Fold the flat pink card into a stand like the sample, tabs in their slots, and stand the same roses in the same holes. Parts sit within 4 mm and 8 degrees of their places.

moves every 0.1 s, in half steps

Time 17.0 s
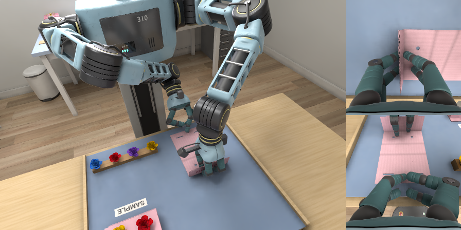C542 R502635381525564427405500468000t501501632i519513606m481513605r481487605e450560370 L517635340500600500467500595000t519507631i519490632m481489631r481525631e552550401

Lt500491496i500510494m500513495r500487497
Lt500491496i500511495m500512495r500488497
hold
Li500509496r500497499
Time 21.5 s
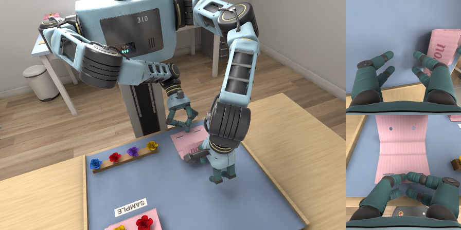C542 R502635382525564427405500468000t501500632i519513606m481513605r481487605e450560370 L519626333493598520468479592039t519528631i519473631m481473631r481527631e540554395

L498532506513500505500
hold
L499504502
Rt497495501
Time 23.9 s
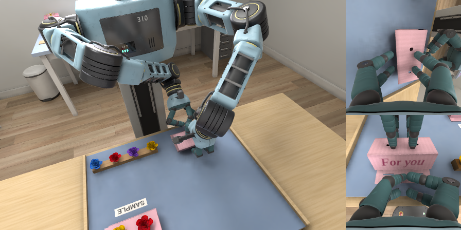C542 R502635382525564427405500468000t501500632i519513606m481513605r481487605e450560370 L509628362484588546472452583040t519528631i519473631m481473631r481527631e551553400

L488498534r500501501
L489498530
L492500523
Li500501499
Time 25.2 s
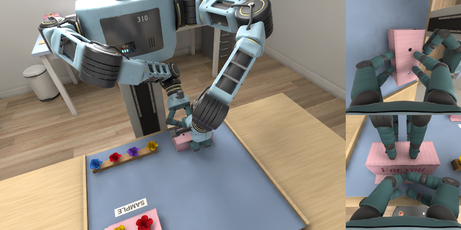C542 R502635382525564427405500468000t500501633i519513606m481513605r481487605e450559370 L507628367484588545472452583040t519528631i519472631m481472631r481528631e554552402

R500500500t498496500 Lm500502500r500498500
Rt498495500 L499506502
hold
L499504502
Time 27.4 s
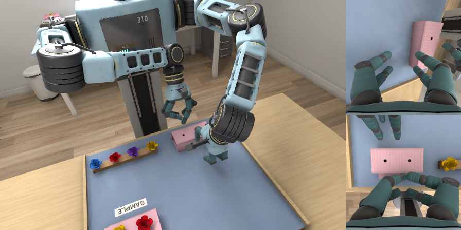C542 R499621379510594466406499467000t501500632i519513606m481513605r481487605e433553358 L519626352483589543466454582047t519531631i519469631m481468631r481531631e548553399

R482466449574500524500 L584528456491468497500
R483476458559500519500 L565526472492470497500
R488484468542500513500 L547518483495478496500
R492492482525500507500 L526512492497486497500
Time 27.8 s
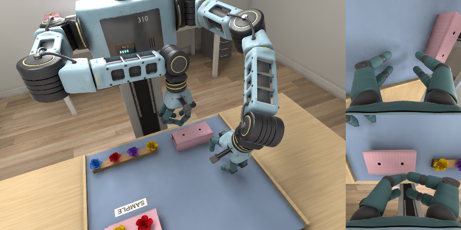C542 R497618373500600496406499467000t501501632i519513606m481513605r481487605e424555354 L529630346478590537454457577047t519531631i519469631m481469631r481531631e549557399

R494496492
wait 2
L499498502
hold
Rt500499500
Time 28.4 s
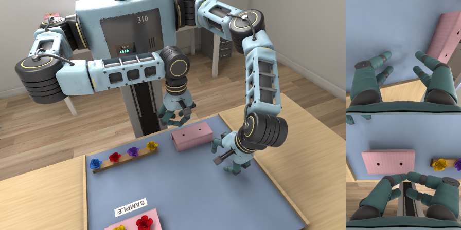C542 R496617372500600500406500467000t501501632i519513606m481513605r481487605e423556354 L530631346478591536452458577047t519531631i519469631m481469631r481531631e549558399

Rt503490503i500505508m500506508r500494508
Rt507470507i500521522m500521522r500479522
Rt511451503i500541525m500541525r500459525
Rt512449497i500547517m500546517r500454517
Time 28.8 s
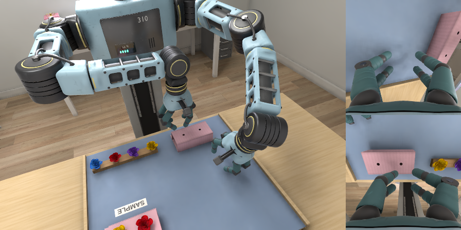C542 R496617372500600500406500467043t508472639i519531626m481531625r481469625e423556354 L530631346478591536452458577047t519531631i519469631m481469631r481531631e549558399

Ri500534506m500534506r500466506
Rt505480494i500519500m500519500r500481500
Rt504491496
Ri500503499
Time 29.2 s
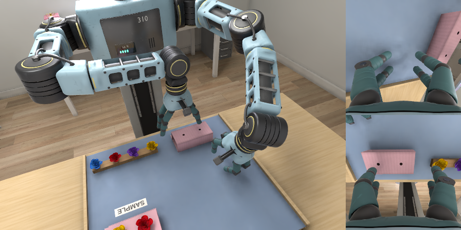C542 R496617372500600500406500467112t517436632i519566632m481565631r481435631e423556354 L530631346478591536452458577047t519531631i519469631m481469631r481531631e549558399

R496500501t502504499i500494499m500494500r500506500
R486498497t501512500i500488500m500488500r500512500
R471498492t500512500m500489500r500511500
R447498481t500511500i500489500m500489500r500511500
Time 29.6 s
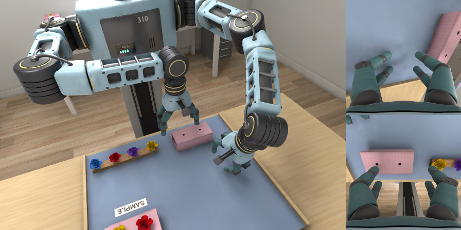C542 R495617372500600500406500467095t519445631i519557632m481556632r481444632e421556354 L530631346478591536452458577047t519531631i519469631m481469631r481531631e549558399

R423498471t500511500i500490500m500489500r500511500
R405500464t500511500i500490500m500489500r500511500
R395500461t500511500i500490500m500490500r500511500
R391500461t500511500i500490500m500490500r500510500
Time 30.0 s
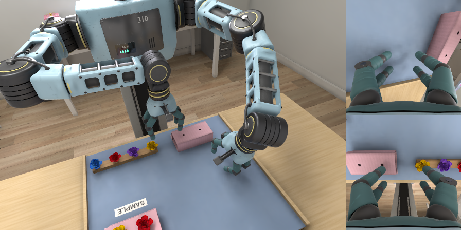C542 R483617366500600500406500467071t519458631i519545632m481544632r481456632e408555352 L530631346478591536452458577047t519531631i519469631m481469631r481531631e549558399

R389502460t500511500i500490500m500489500r500511500
R389504460t500512500i500489500m500489500r500511500
R387506460t500512499i500489499m500489499r500511499
R389508460t500506499i500488499m500488499r500512499
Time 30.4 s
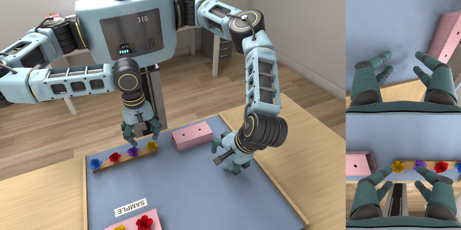C542 R466618360500600500406500467044t519473631i519533632m481532631r481468631e390556353 L530631346478591536452458577047t519531631i519469631m481469631r481531631e549558399

R391510461t500505500i500489500m500494500r500506500
R398514464i500495500m500495500r500505500
R408518467t500500501i500499500m500499500r500501500
R425522473t500504499i500493498m500492498r500508498
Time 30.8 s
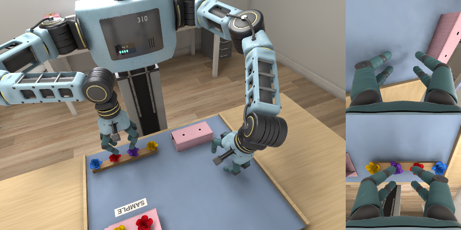C542 R450620354500600500406500467031t519477631i519525631m481525631r481475631e374556358 L530631346478591536452458577047t519531631i519469631m481469631r481531631e549558399

R442524479t500501500i500498500m500498500r500502500
R462524488
R479520495
R490512499t500499500
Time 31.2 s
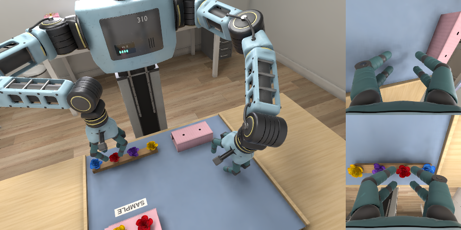C542 R442624351500600500406500467028t519478631i519522631m481522631r481478631e367558362 L530631346478591536452458577047t519531631i519469631m481469631r481531631e549558399

hold
hold
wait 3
R501498503
R503498503
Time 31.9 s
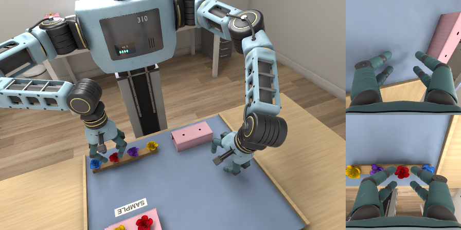C542 R442624351500600500406500467029t519478631i519523631m481523631r481478631e367558362 L530631346478591536452458577047t519531631i519469631m481469631r481531631e549558399

hold
hold
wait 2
R501506503
R503512503500502500500
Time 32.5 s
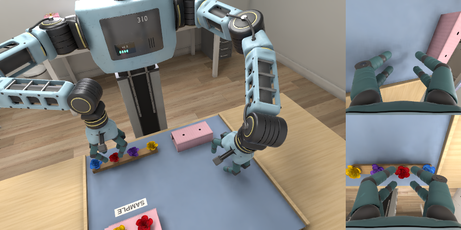C542 R442624351500600500406500467029t519478631i519523631m481523631r481478631e367558362 L530631346478591536452458577047t519531631i519469631m481469631r481531631e549558399

R503522503
R503530503
R501534503
R501532503
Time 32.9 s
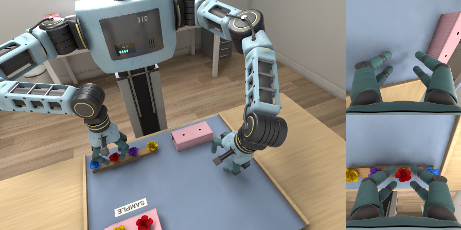C542 R443629351499600500405500468029t519478631i519523631m481523631r481478631e368560361 L530631346478591536452458577047t519531631i519469631m481469631r481531631e549558399

R499526504e505504498
R499518502
R499510502
hold
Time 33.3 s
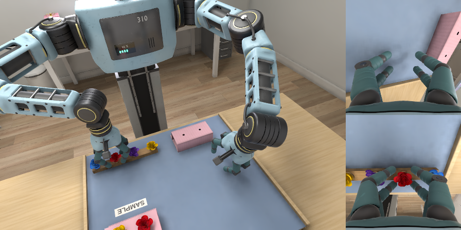C542 R442632351500600500405500468029t519478631i519523631m481523631r481478631e369560361 L530631346478591536452458577047t519531631i519469631m481469631r481531631e549558399

hold
hold
Rt500508500i500493500m500493500r500507500
Rt500509500i500492500
Rt500507500i500492500m500492500r500507500
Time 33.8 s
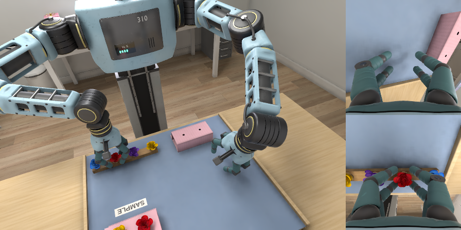C542 R442632351500600500405500468019t519483631i519518631m481518631r481482631e369560361 L530631346478591536452458577047t519531631i519469631m481469631r481531631e549558399

Rr500504500
Ri500498500
hold
hold
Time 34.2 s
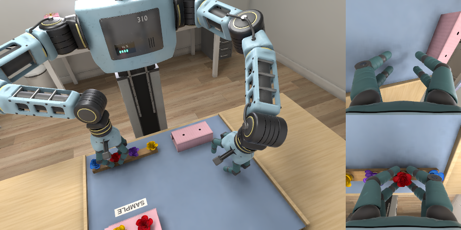C542 R442632351500600500405500468012t519486631i519514631m481514631r481486631e369560361 L530631346478591536452458577047t519531631i519469631m481469631r481531631e549558399

hold
hold
R501496503
R501492503
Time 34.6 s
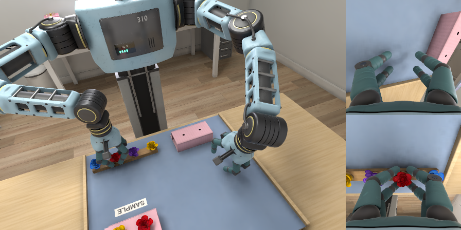C542 R442632351500600500405500468012t519486631i519514631m481514631r481486631e369560361 L530631346478591536452458577047t519531631i519469631m481469631r481531631e549558399

R501488503
R499484502
R499478502
R501472503
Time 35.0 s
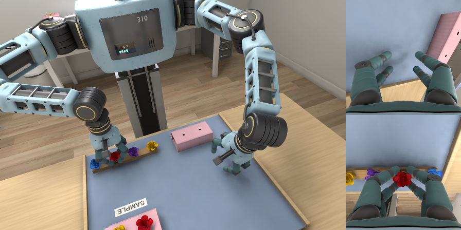C542 R442630351500600500405500468012t519486631i519514631m481514631r481486631e368560361 L530631346478591536452458577047t519531631i519469631m481469631r481531631e549558399

R511460506
R526450511
R558444521500506500500
R589448530500516500500
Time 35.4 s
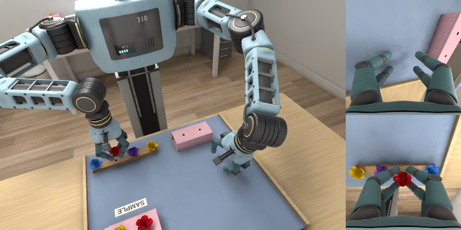C542 R446624352500600500405500468012t519486631i519514631m481514631r481486631e370558360 L530631346478591536452458577047t519531631i519469631m481469631r481531631e549558399

R606460536500542500500
R612472538500568500500e610490460
R619484540500588500500e622494467
R629490544501596498500e634496476
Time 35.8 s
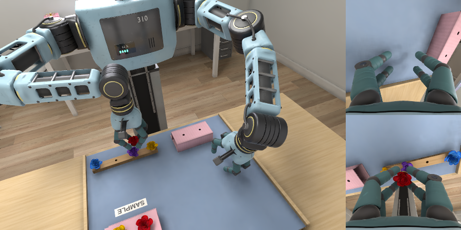C542 R462619357499600500400499496012t519486631i519514631m481514631r481486631e387556353 L530631346478591536452458577047t519531631i519469631m481469631r481531631e549558399

R638496547501598498500
R644498549499598497500
R640502548498598499500
R632504547498598499500
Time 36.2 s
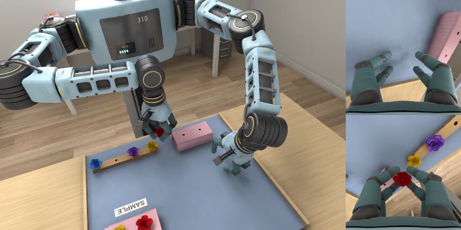C542 R484618364499600500411499546012t519486631i519514631m481514631r481486631e409556352 L530631346478591536452458577047t519531631i519469631m481469631r481531631e549558399

R624506544499588497500
R619508542499574497500
R610510537499556497500
R597510532499540497500
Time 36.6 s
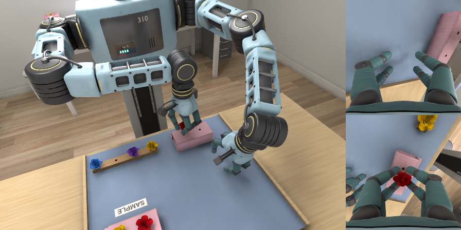C542 R503619370499600500438499578012t519486631i519514631m481514631r481486631e428558356 L530631346478591536452458577047t519531631i519469631m481469631r481531631e549558399

R573510526499530497500
R549510517499520497500
R526508509499514497500
hold
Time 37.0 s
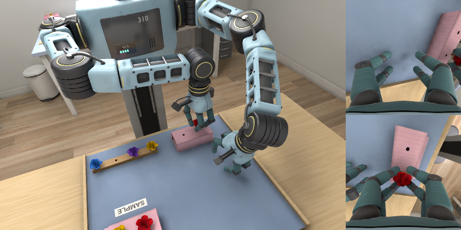C542 R513621373499600500449499586012t519486631i519514631m481514631r481486631e438559361 L530631346478591536452458577047t519531631i519469631m481469631r481531631e549558399

hold
hold
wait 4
R496498501
hold
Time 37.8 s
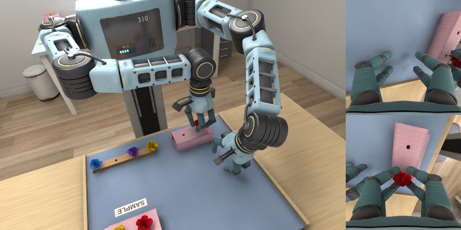C542 R513621373500600500451500587012t519486631i519514631m481514631r481486631e438559361 L530631346478591536452458577047t519531631i519469631m481469631r481531631e549558399

hold
hold
R497500503500474500500
R497500503500448500500
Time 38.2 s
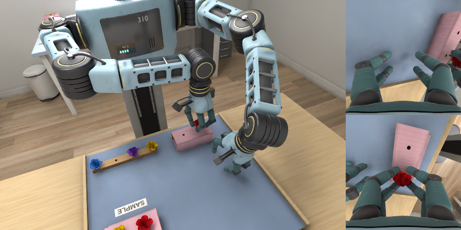C542 R513621373500600500446500584012t519486631i519514631m481514631r481486631e438559361 L530631346478591536452458577047t519531631i519469631m481469631r481531631e549558399

R497500503500416500500
R497500503500392500500
R496500505500376500500
R496500505500368500500
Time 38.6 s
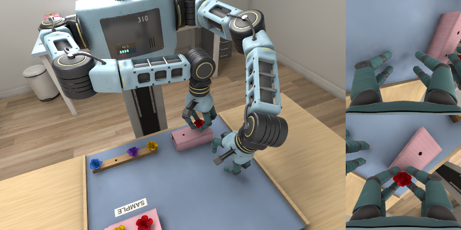C542 R513622374500600500410500543012t519486631i519514631m481514631r481486631e438559361 L530631346478591536452458577047t519531631i519469631m481469631r481531631e549558399

R496500505500368500500
R497500503500372500500
R497500503500392500500
R497498503500418500500
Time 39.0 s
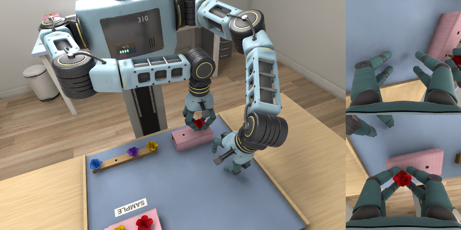C542 R513622374499600500402499480012t519486631i519514631m481514631r481486631e438559361 L530631346478591536452458577047t519531631i519469631m481469631r481531631e549558399

R497498503500450500500
hold
hold
hold
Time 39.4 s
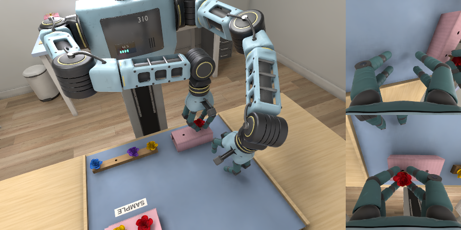C542 R513622374499600500406499465012t519486631i519514631m481514631r481486631e438559361 L530631346478591536452458577047t519531631i519469631m481469631r481531631e549558399

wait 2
R499500502
R504502501500498500500
hold
R501504503
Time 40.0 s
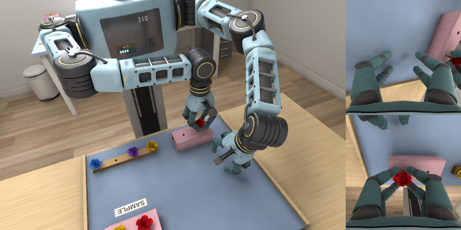C542 R513622374499600500407499464012t519486631i519514631m481514631r481486631e439559361 L530631346478591536452458577047t519531631i519469631m481469631r481531631e549558399

R499504502
R497506501
R497506501
R497508501
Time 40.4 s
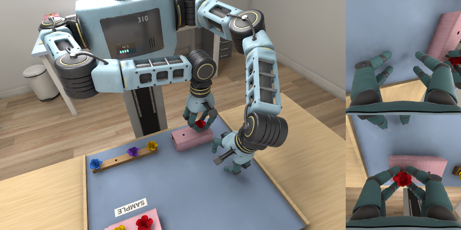C542 R513623374499600500407499464012t519486631i519514631m481514631r481486631e439559361 L530631346478591536452458577047t519531631i519469631m481469631r481531631e549558399

R498510499
R497510497
R496508499
R496504499
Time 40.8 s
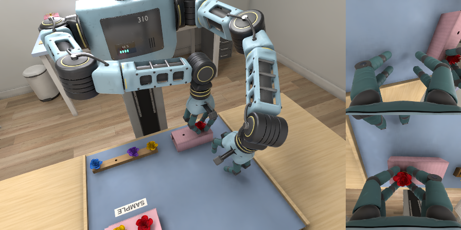C542 R513625374499600500407499464012t519486631i519514631m481514631r481486631e439560361 L530631346478591536452458577047t519531631i519469631m481469631r481531631e549558399

hold
hold
Rt500494500i500506500m500506500r500495500
R498498499t500487500i500513500m500513500r500488500
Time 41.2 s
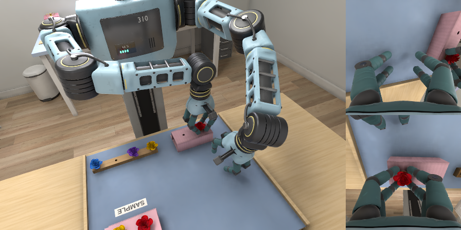C542 R513625374499600500407499464017t519483631i519517631m481516631r481484631e439560361 L530631346478591536452458577047t519531631i519469631m481469631r481531631e549558399

hold
R497498497t500493500r500492500
Ri500503500
hold
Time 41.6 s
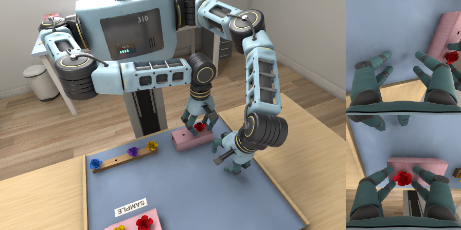C542 R513625373499600500407499464036t519474631i519526631m481527631r481474631e439560361 L530631346478591536452458577047t519531631i519469631m481469631r481531631e549558399

R497496501
R497492501
R492472499
R480452495
R448438486
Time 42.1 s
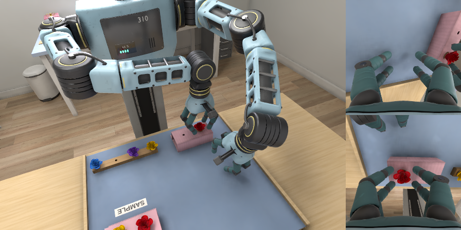C542 R513622373499600500407499464036t519474631i519526631m481527631r481474631e438559361 L530631346478591536452458577047t519531631i519469631m481469631r481531631e549558399

R411436475500502500500
R377456465500504500500
R355480459
R347506458500506500500
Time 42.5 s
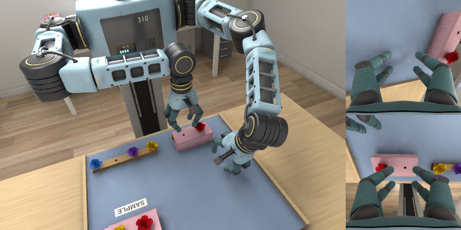C542 R497614368500600500406500465036t519474631i519526631m481527631r481474631e422555354 L530631346478591536452458577047t519531631i519469631m481469631r481531631e549558399

R351524460
R368540466
R393550473501502503500
R428550483
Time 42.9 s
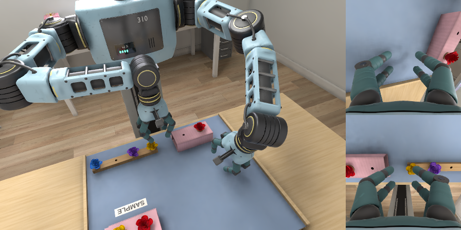C542 R477619362501600499406501467036t519474631i519526631m481527631r481474631e401557351 L530631346478591536452458577047t519531631i519469631m481469631r481531631e549558399

R457542491
R480526497
R492514499
hold
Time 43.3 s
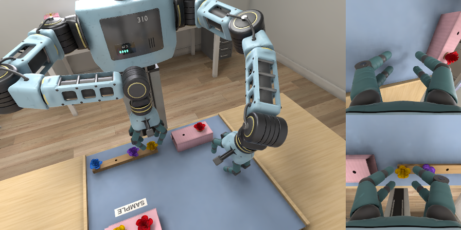C542 R472624361500600500405500467036t519474631i519526631m481527631r481474631e396559352 L530631346478591536452458577047t519531631i519469631m481469631r481531631e549558399

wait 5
R501500503
hold
hold
hold
